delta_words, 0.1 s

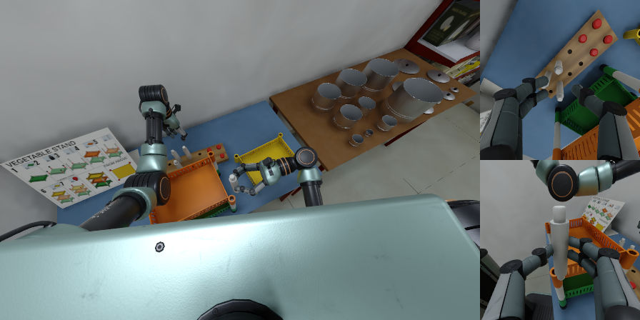R -9 519 174, -94 22 -28, -27 6 96, 17, tips 0 -17 144, 12 18 146, -12 17 146. L -291 622 439, 0 100 0, 90 0 -44, 36, tips 0 27 145, 12 -26 146, -12 -26 147. Base. Camera 864, 0 89 45, 100 0 0

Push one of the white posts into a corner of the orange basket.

R left 12 up 7 near 22 tipaway 1 tipleft 7 close 15t500528485i500474488m500476490 L near 1 open 1t500500500i500500500m500500500 B500500500
